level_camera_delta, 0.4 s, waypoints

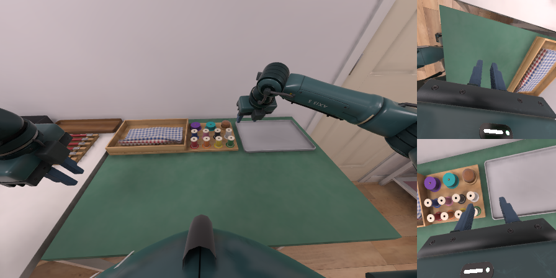R 149 298 454, -4 86 50, 99 -1 10, 54. L -324 286 190, -1 99 15, -4 -15 99, 18. Base. Camera 438, 0 66 75, 100 0 0

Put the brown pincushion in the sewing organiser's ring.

R534482437499503500500 L500500500 B500500500
